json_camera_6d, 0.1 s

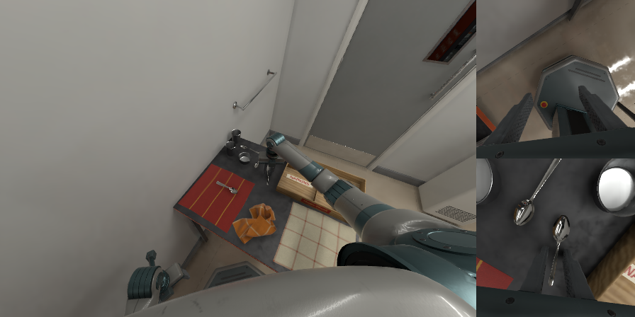R 173 88 931, 0 64 77, 100 3 -3, 27. L -247 507 637, 3 64 77, 79 -49 38, 83. Base. Head -12 50. Camera 1590, 0 -64 -77
{"right": {"position": [0.173, 0.088, 0.931], "rotation": [0.044, -0.768, 0.639, 0.999, 0.034, -0.028], "gripper": 0.027}, "left": {"position": [-0.247, 0.507, 0.637], "rotation": [-0.617, -0.594, 0.517, 0.787, -0.487, 0.379], "gripper": 0.083}, "base": [0.000, 0.000, 0.000], "head": [-0.209, 0.877]}

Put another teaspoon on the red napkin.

{"right": {"position": [0.172, 0.089, 0.931], "rotation": [0.044, -0.768, 0.639, 0.999, 0.034, -0.028], "gripper": 0.008}, "left": {"position": [-0.247, 0.507, 0.637], "rotation": [-0.617, -0.593, 0.517, 0.787, -0.487, 0.379], "gripper": 0.083}, "base": [0.000, 0.000, 0.000], "head": [-0.209, 0.877]}
